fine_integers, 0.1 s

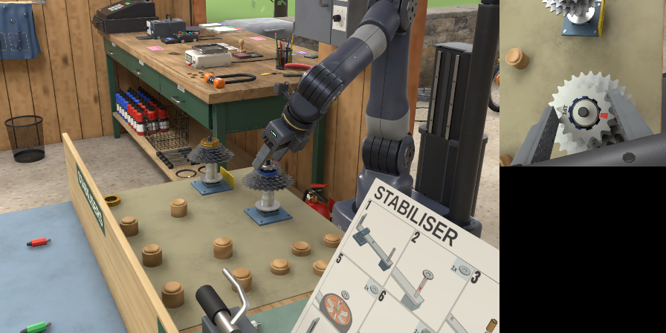R 440 46 1016, 21 -53 -82, -93 -36 -1, 57. Base. Camera 987 1044 1457, -42 -83 -37, -89 45 -1
43963,4637,101637,22383,-15332,7135,5695,0,0,0

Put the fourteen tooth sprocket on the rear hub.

43961,4615,101004,22380,-15327,7135,4178,5,4,3
